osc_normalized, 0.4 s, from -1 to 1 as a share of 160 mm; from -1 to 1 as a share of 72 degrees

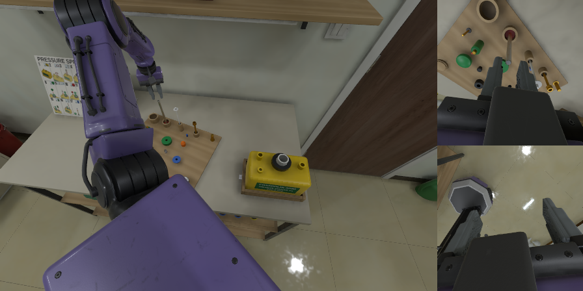R 416 -569 465, 0 0 -100, 0 -100 0, 94. L 317 715 207, -1 0 -100, 88 -47 -1, 25. Base. Head 48 56. Camera 98 53 746, 37 42 -83, 74 -67 0

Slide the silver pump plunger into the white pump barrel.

[0.000, 0.000, 0.000, 0.000, 0.000, 0.000, -1.00, -0.021, -0.017, -0.181, 0.000, 0.000, 0.000, 0.47, 0.000, 0.000, 0.000, 0.000, 0.000]
